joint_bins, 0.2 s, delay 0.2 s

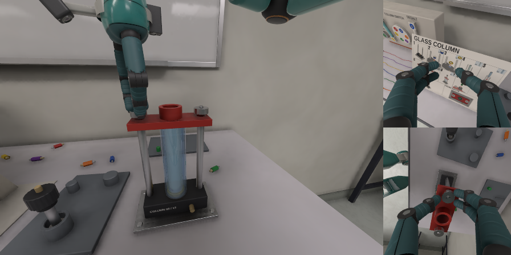R joints 92 61 -61 118 98 -96 93, 395 -140 1016, 1 0 -100, 97 -26 1, 24, tips 0 -21 145, 12 21 147, -12 20 146. L joints 90 91 -74 119 53 -44 152, 588 285 1102, 83 -15 -53, -18 -98 0, 31, tips 0 25 145, 12 -24 147, -12 -23 146. Torso joints 470. Base. Head -42 21. Camera 177 -62 1059, 70 -62 -36, -67 -75 0

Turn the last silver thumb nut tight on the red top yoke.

128 130 127 129 127 131 63 64 128 128 128 128 128 128 128 128 128 129 129 129 129 129 127 127 63 128 128 128 128 128 128 128 128 128 127 128 128 128 128 128
